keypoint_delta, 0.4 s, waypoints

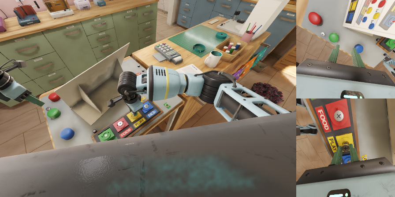R -76 511 286, -1 100 0, -64 -1 77, 23. L -477 396 274, 7 99 11, 86 0 -51, 39. Base. Head -9 54. Camera 597, 0 81 59, 100 0 0

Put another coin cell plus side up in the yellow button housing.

R500501500495500506505500494 L404607573485502478485501478 B500500500
